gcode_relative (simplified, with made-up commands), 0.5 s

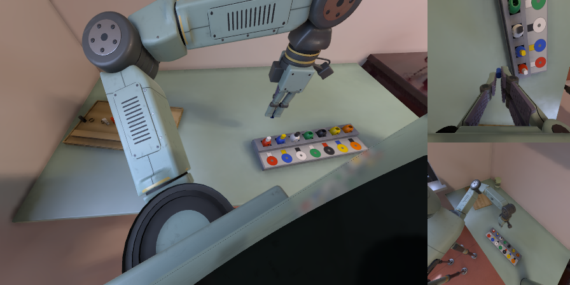R 421 -338 117, 0 1 -100, -86 51 0, 9. Base. Head -27 57. Camera 218 -32 427, 48 -24 -84, -45 -89 0

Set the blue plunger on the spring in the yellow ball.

G91 G1 X-64.5 Y-100.2 Z-0.9 A-0.3 B-0.2 C6.4 S0.0
